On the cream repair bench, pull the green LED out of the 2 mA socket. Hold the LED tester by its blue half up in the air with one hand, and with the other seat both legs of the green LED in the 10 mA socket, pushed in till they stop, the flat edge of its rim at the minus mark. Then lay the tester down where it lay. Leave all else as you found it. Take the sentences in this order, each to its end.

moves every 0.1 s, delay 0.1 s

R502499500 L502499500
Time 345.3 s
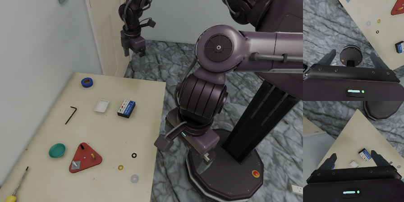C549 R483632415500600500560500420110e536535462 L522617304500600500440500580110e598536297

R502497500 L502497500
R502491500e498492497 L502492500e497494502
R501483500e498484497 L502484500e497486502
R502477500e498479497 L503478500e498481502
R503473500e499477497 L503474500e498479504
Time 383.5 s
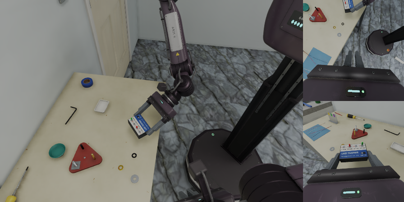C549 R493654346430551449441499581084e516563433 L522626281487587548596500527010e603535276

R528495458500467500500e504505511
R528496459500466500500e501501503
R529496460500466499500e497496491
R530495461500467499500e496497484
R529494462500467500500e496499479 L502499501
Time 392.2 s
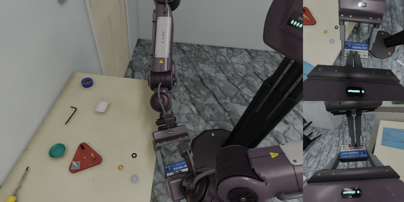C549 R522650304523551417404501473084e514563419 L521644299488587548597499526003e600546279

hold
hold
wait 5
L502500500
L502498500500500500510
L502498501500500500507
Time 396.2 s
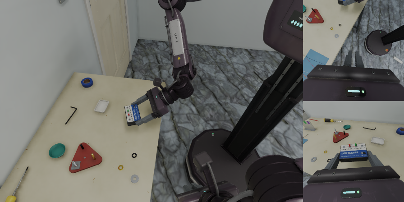C549 R483656364415550485483500599084e522575442 L525626284488587548597499526010e606534274

R480511543500533500500
R482519539500530501500
R490529525501519501500
R498535510500507500500
R501527501500501500500
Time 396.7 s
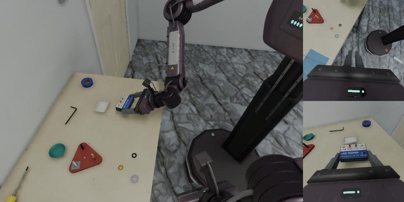C549 R474667384418550528532500595084e528587440 L525626284488587548597499526010e606533274

R502515499500500500500
R502509499
R501507500
R501503500
hold
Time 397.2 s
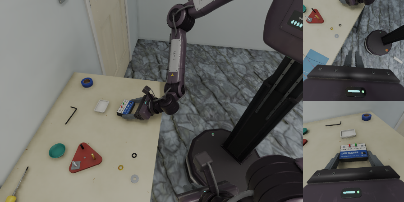C549 R474675384418550528532500595084e532593437 L525626284488587548597499526010e606533274

hold
hold
R501500500500500500516
hold
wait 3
R501499500
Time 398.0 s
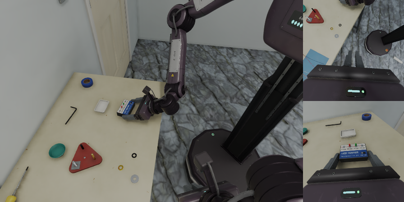C549 R474675384418550528532500595095e532593436 L525626284488587548597499526010e606534274

R502494500
R502487500
R502480500
R504474499
R510468496
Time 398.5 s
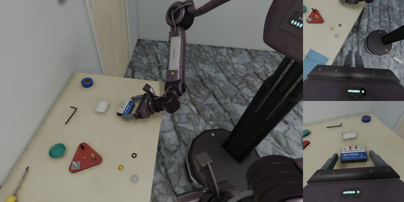C549 R475670384418550528532500595100e530590438 L525626284488587548597499526010e606533274

R518463494
R519465495
R515474496
R509485498
hold
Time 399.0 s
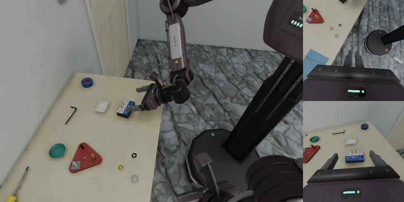C549 R482654381418550528532500595100e524579440 L525626284488587548597499526010e606534274

hold
hold
R502499500
hold
hold
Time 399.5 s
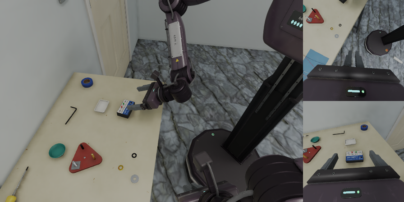C549 R482652381418550528532500595100e523579440 L525626284488587548597499526010e606534274

hold
hold
hold
hold
hold
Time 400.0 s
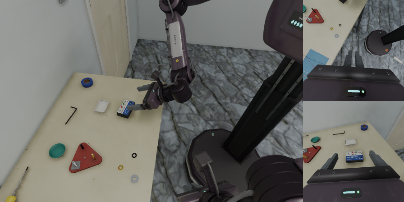C549 R482652381418550528532500595100e523579440 L525626284488587548597499526010e606534274

done
